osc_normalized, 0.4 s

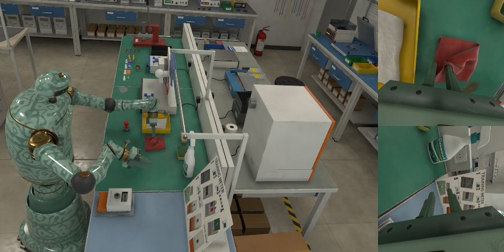R 578 -198 969, 87 0 -50, 50 -2 87, 30. L 625 232 835, 5 -34 -94, -3 -94 34, 22. Base. Camera 538 -1417 2107, 15 80 -58, 99 -12 9

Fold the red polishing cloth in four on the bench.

[0.000, 0.000, 0.000, 0.000, 0.000, 0.000, 0.45, 0.001, 0.055, 0.023, 0.000, 0.000, 0.000, 0.52, 0.000, 0.000, 0.000]
